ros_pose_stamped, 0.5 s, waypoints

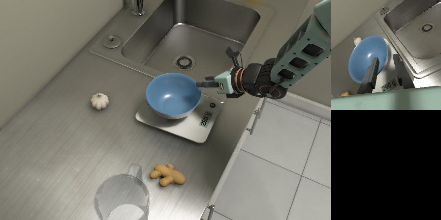R 674 225 104, 64 52 -56, 45 -85 -27, 32. Camera 40 526 875, 58 -18 -79, -29 -96 0
pose: {position: {x: 0.6738, y: 0.2253, z: 0.1036}, orientation: {x: -0.870, y: -0.154, z: -0.408, w: 0.230}}
gripper: {position: 0.0316}

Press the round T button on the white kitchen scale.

pose: {position: {x: 0.6527, y: 0.1968, z: 0.0529}, orientation: {x: -0.844, y: -0.278, z: -0.432, w: 0.152}}
